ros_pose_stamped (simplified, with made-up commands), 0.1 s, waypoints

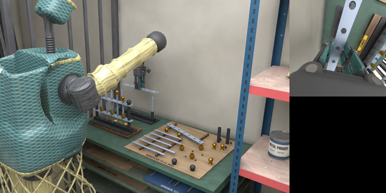R 816 155 242, 0 0 -100, -100 -5 0, 30. Base. Camera -709 -1331 915, 69 65 -33, 69 -73 0
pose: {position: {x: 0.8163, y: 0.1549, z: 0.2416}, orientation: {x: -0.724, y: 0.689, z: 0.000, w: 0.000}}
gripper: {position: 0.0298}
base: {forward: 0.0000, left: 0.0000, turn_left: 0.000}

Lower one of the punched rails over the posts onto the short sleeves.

pose: {position: {x: 0.8109, y: 0.1822, z: 0.2332}, orientation: {x: -0.728, y: 0.685, z: 0.000, w: 0.000}}
gripper: {position: 0.0199}
base: {forward: 0.0001, left: 0.0000, turn_left: 0.000}
